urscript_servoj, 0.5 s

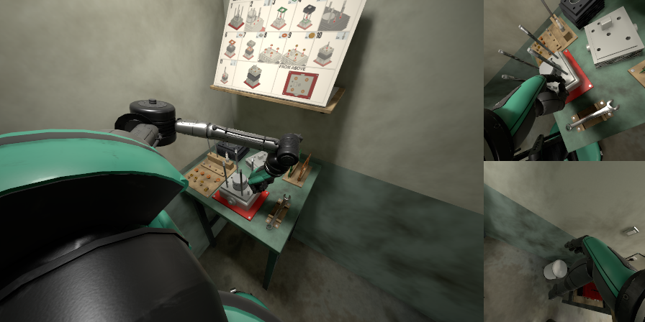R joints -4 78 50 114 84 -98 15, 377 -440 404, 0 0 -100, 100 0 0, 96, tips 15 -12 123, 21 106 124, 4 106 125, -13 107 122, -28 104 102. L joints 79 62 -91 120 69 -102 159, 380 255 98, 4 -26 -97, 17 -95 26, 0, tips 32 -78 95, 29 -111 121, 5 -40 64, -10 -38 59, -22 -37 55. Torso joints 316. Base. Head 45 39. Camera 85 61 553, 51 54 -66, 70 -71 -4
servoj([-0.0693, 1.3645, 0.8661, 1.9919, 1.4698, -1.7060, 0.2632]) # right
rq_move(0) # right
set_thumb([0.015, -0.012, 0.123]) # right
set_index([0.021, 0.106, 0.124]) # right
set_middle([0.004, 0.106, 0.125]) # right
set_ring([-0.013, 0.107, 0.122]) # right
set_little([-0.028, 0.104, 0.102]) # right
servoj([1.3761, 1.0846, -1.5968, 2.0967, 1.2083, -1.7736, 2.7723]) # left
rq_move(255) # left
set_thumb([0.032, -0.078, 0.095]) # left
set_index([0.029, -0.111, 0.121]) # left
set_middle([0.005, -0.040, 0.064]) # left
set_ring([-0.010, -0.038, 0.059]) # left
set_little([-0.022, -0.037, 0.055]) # left
set_torso([0.316])
set_base([0.000, 0.000, 0.0000])
set_head([0.7815, 0.6869])

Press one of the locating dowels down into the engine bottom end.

servoj([-0.0694, 1.3638, 0.8662, 1.9930, 1.4692, -1.7063, 0.2636]) # right
servoj([1.4033, 1.1225, -1.5589, 2.1311, 1.2525, -1.8002, 2.7477]) # left
set_index([0.029, -0.108, 0.122]) # left
set_middle([0.005, -0.040, 0.065]) # left
set_ring([-0.010, -0.037, 0.059]) # left
set_little([-0.022, -0.037, 0.056]) # left
set_base([0.000, 0.000, -0.0006])
set_head([0.7827, 0.6860])
